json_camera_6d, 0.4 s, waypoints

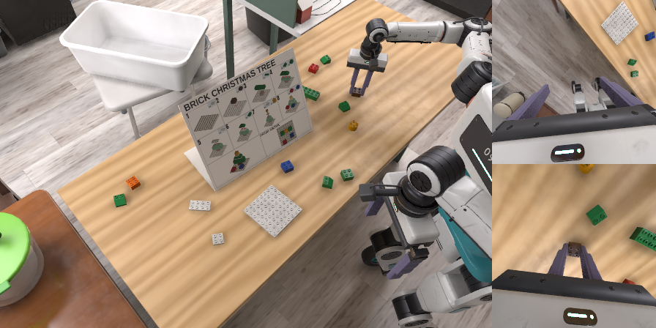R 422 -279 1397, 0 58 81, -97 -20 15, 31. L 282 159 758, 0 58 82, -13 -81 57, 128. Base. Camera 1001, 0 -58 -82
{"right": {"position": [0.422, -0.279, 1.397], "rotation": [-0.251, 0.788, -0.563, -0.968, -0.203, 0.148], "gripper": 0.031}, "left": {"position": [0.282, 0.159, 0.758], "rotation": [-0.992, 0.107, -0.074, -0.130, -0.811, 0.571], "gripper": 0.128}, "base": [0.000, 0.000, 0.000]}

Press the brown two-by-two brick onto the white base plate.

{"right": {"position": [0.421, -0.289, 1.378], "rotation": [-0.251, 0.788, -0.563, -0.968, -0.203, 0.147], "gripper": 0.000}, "left": {"position": [0.282, 0.159, 0.758], "rotation": [-0.992, 0.107, -0.074, -0.130, -0.811, 0.571], "gripper": 0.128}, "base": [0.000, 0.000, 0.000]}
